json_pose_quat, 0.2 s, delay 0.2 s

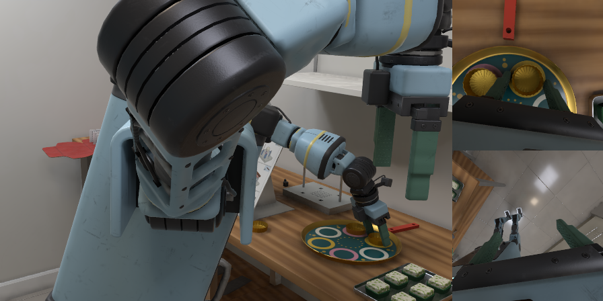R 290 -320 441, 0 0 -100, 0 -100 0, 110. L 521 429 22, 36 11 -93, 32 -95 1, 66. Base. Camera 98 -856 603, -1 97 -25, 100 1 2
{"right": {"position": [0.290, -0.320, 0.441], "rotation": [0.001, -1.000, 0.000, -0.001], "gripper": 0.110}, "left": {"position": [0.521, 0.429, 0.022], "rotation": [0.027, -0.968, -0.160, -0.190], "gripper": 0.066}, "base": [0.000, 0.000, 0.000]}

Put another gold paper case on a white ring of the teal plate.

{"left": {"position": [0.516, 0.425, 0.057], "rotation": [0.026, -0.969, -0.160, -0.185]}}
